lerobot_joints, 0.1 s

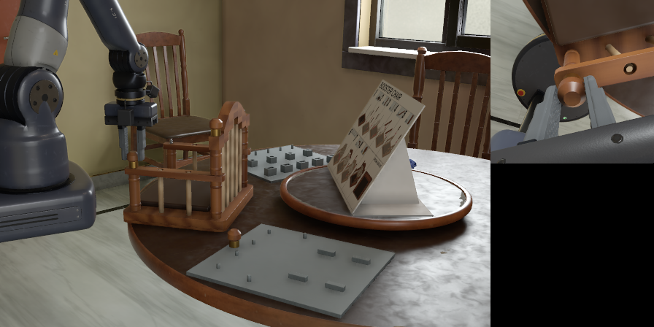R joints -30 24 123 0 33 157, 304 139 163, 0 0 -100, 80 -60 0, 28. Torso joints 546. Base. Camera -83 -1221 535, 43 86 -27, 90 -44 1
{"j1.pos": -29.7, "j2.pos": 24.3, "j3.pos": 122.8, "j4.pos": -0.2, "j5.pos": 32.8, "j6.pos": 156.6, "grip.pos": 25, "t1.pos": 546.1, "forward.pos": 0.0, "left.pos": 0.0, "turn_left.pos": 0.0}

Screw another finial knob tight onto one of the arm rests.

{"j1.pos": -29.7, "j2.pos": 24.5, "j3.pos": 122.4, "j4.pos": 0.0, "j5.pos": 33.3, "j6.pos": 167.2, "grip.pos": 39, "t1.pos": 546.1, "forward.pos": 0.0, "left.pos": 0.0, "turn_left.pos": 0.0}
